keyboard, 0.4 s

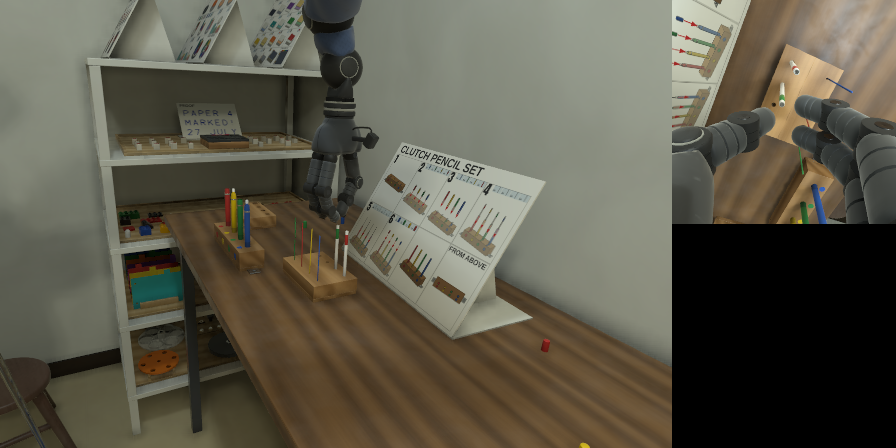R 12 250 838, 1 100 -2, -66 -1 -75, 16, tips 0 -20 176, 15 19 178, -15 19 178. Base. Camera 412, 2 32 95, 100 -5 0

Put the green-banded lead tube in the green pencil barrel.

> f25 w2
